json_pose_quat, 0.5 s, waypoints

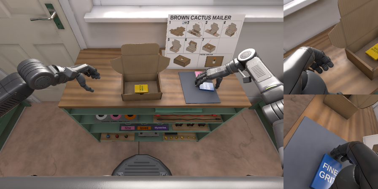R 526 -372 811, 0 0 -100, 15 99 0, 96, tips 15 -8 124, 21 102 125, 4 102 125, -13 102 122, -27 100 104. L 442 213 943, 2 -34 -94, -98 19 -9, 56, tips 15 -12 124, 21 -82 125, 4 -83 125, -12 -83 122, -28 -84 109. Base. Head 0 55. Camera 74 0 1401, 55 0 -83, 0 -100 0
{"right": {"position": [0.526, -0.372, 0.811], "rotation": [0.000, 0.078, 0.997, 0.002], "gripper": 0.096, "thumb": [0.015, -0.008, 0.124], "index": [0.021, 0.102, 0.125], "middle": [0.004, 0.102, 0.125], "ring": [-0.013, 0.102, 0.122], "little": [-0.027, 0.100, 0.104]}, "left": {"position": [0.442, 0.213, 0.943], "rotation": [0.101, 0.621, -0.765, 0.139], "gripper": 0.056, "thumb": [0.015, -0.012, 0.124], "index": [0.021, -0.082, 0.125], "middle": [0.004, -0.083, 0.125], "ring": [-0.012, -0.083, 0.122], "little": [-0.028, -0.084, 0.109]}, "base": [0.000, 0.000, 0.000], "head": [-0.001, 0.960]}

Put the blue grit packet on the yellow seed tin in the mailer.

{"right": {"rotation": [0.001, 0.077, 0.997, 0.001], "gripper": 0.085, "thumb": [0.015, -0.003, 0.124], "index": [0.021, 0.096, 0.125], "middle": [0.004, 0.097, 0.125], "ring": [-0.013, 0.098, 0.122], "little": [-0.027, 0.095, 0.106]}, "left": {"thumb": [0.015, -0.011, 0.125]}}
